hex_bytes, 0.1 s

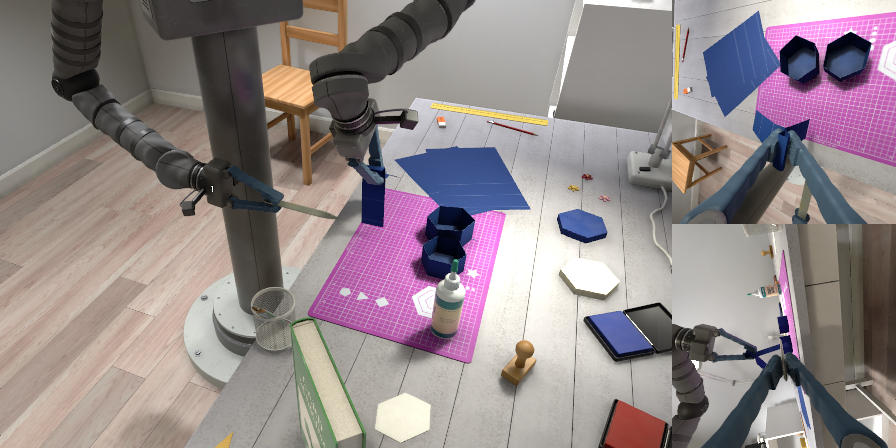R -133 616 876, 91 8 -40, -8 100 3, 4. L 69 524 833, 27 89 36, -34 44 -83, 3. Camera 667, -1 61 79, 100 1 0

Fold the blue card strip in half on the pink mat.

800800800800800800FFF7F87BF8548E280681AF43
